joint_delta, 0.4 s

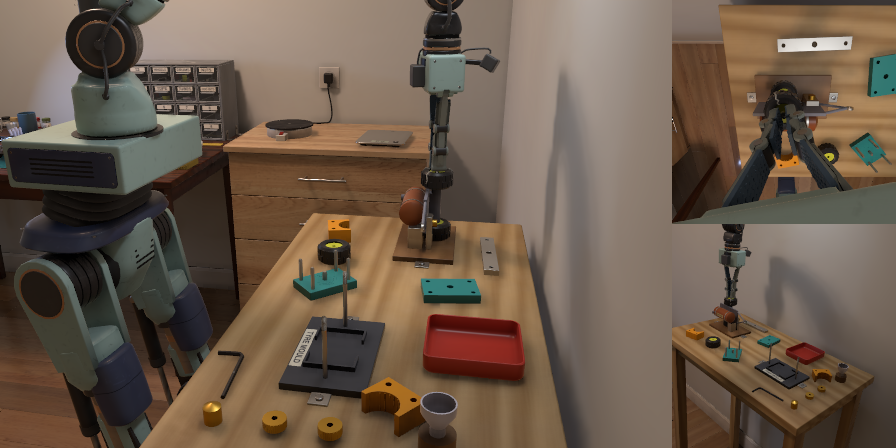R joints -25 39 -10 89 8 52 -7, 557 166 158, 1 0 -100, 32 -95 0, 8. Torso joints 442. Base. Camera 664 -919 430, -25 91 -34, 97 26 -1

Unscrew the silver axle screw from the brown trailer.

R586496623500404497010498 B500500500
